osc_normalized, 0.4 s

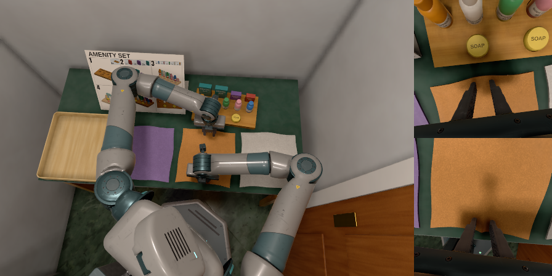R 320 101 16, 0 0 -100, 52 -85 0, 32. L 507 215 16, 0 0 -100, 52 -85 0, 32. Base. Camera 156 -47 1161, 27 21 -94, 62 -78 0

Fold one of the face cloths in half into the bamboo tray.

[-0.001, 0.000, -0.018, 0.000, 0.000, 0.000, 0.51, 0.000, -0.001, -0.014, 0.000, 0.000, 0.000, 0.51, 0.000, 0.000, 0.000]
